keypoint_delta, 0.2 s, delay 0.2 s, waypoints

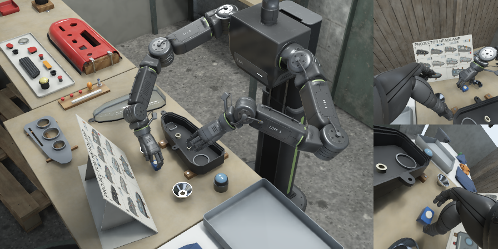R -155 1264 1203, 1 100 0, 56 -1 -83, 54, tips 13 6 105, 20 73 106, 5 73 105, -8 34 56, -18 33 50. L 19 1048 1099, -31 84 45, 82 -1 58, 81, tips 13 10 103, 18 -89 104, 3 -90 105, -11 -90 102, -24 -88 86. Base. Camera 1311, -2 67 74, 100 3 0

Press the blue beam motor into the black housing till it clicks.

R502520499505500494495500510t500505500i500496500m500495500r500500499l500500500 L500500500 B500500500
